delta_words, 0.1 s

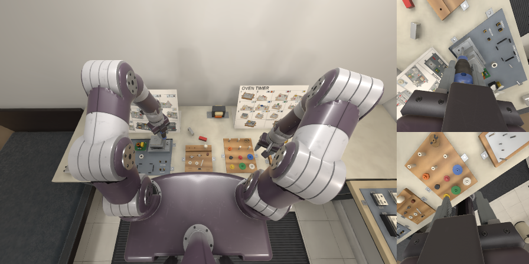R 326 700 280, 0 100 0, 89 0 -46, 52. L -193 697 378, 0 100 0, -71 -1 -70, 32. Base. Camera 908, 0 87 49, 100 0 0

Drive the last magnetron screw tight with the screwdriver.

R right 0 L down 3 tipaway 0 close 32 B500500500
